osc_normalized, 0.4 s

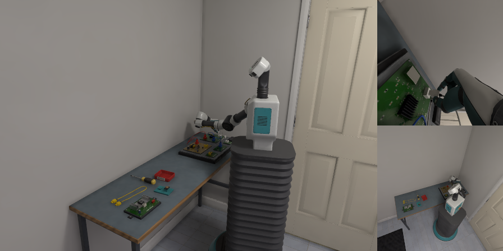R 321 -637 98, -58 4 -81, -33 -93 18, 6, tips 16 32 124, 15 61 125, 6 46 62, -10 43 55, -22 42 51. Base. Camera 68 1635 888, 21 -93 -31, -97 -22 1

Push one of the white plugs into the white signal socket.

[-0.071, -0.043, -0.040, 0.029, 0.002, 0.055, 1.00, 0.000, 0.000, 0.000, 0.000, 0.000, 0.000, 0.000, 0.000, 0.000, 0.000, 0.000, 0.000, 0.000, 0.000, 0.000, 0.000, 0.000, 0.000]
